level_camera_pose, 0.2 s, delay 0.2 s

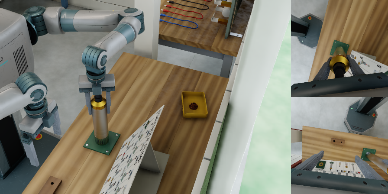R -304 953 756, 0 100 0, 35 0 94, 128. L -157 1029 1000, 0 100 0, 99 0 10, 60. Base. Camera 1221, 2 69 72, 100 -2 0
R424738439500600500535500594128 L461757500500600500599500510060 B500500500

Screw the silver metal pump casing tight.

L461757500500600500600500508076
